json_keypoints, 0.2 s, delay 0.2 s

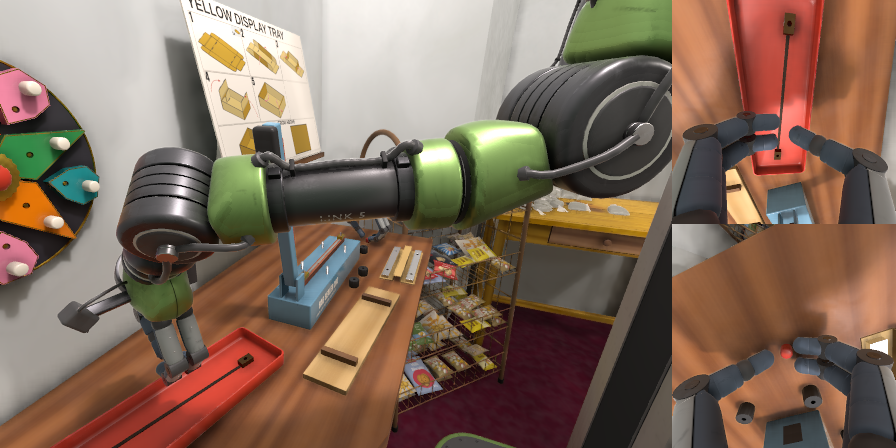R 505 -241 9, 0 0 -100, -96 27 0, 19, tips 0 -18 130, 12 17 131, -12 17 131. L 589 389 78, 7 -2 -100, 93 -35 7, 9, tips 0 14 129, 12 -13 131, -12 -13 131. Base. Camera 296 620 382, 31 -88 -35, -94 -34 2
{"right": {"points": [505.1, -240.4, 128.7, 523.1, -245.8, 8.6, 486.0, -235.3, 8.8], "thumb": [0.0, -18.5, 129.7], "index": [11.5, 17.3, 130.7], "middle": [-11.5, 17.2, 130.8]}, "left": {"points": [581.2, 391.7, 197.6, 602.5, 383.8, 78.8, 575.5, 394.1, 76.8], "thumb": [0.0, 13.5, 129.4], "index": [11.5, -12.5, 130.6], "middle": [-11.5, -12.6, 130.6]}, "base": [0.0, 0.0, 0.000]}

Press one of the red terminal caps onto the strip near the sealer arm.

{"right": {"points": [505.2, -240.0, 124.4, 523.6, -245.5, 4.3, 486.1, -234.8, 4.4], "thumb": [0.0, -18.9, 129.6], "index": [11.5, 18.0, 130.6], "middle": [-11.5, 17.8, 130.8]}, "left": {"points": [581.1, 391.9, 197.6, 602.4, 383.9, 78.9, 575.3, 394.2, 76.9], "thumb": [0.0, 14.1, 129.2], "index": [11.5, -12.0, 130.0], "middle": [-11.5, -12.1, 130.0]}}
